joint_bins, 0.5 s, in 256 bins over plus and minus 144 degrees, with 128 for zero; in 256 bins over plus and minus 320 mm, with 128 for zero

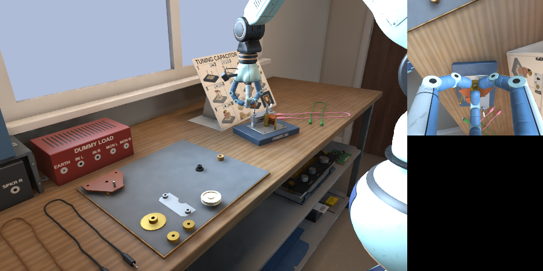R joints 14 32 98 3 44 31, 492 -129 927, 0 0 -100, 68 -73 0, 15, tips 0 -15 131, 13 7 131, -14 8 131. Torso joints 286. Base. Camera -57 641 1234, 64 -65 -40, -72 -69 -3

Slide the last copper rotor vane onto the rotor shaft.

136 129 127 129 129 137 0 128 128 128 128 128 128 128 128 128 128 128 128 128
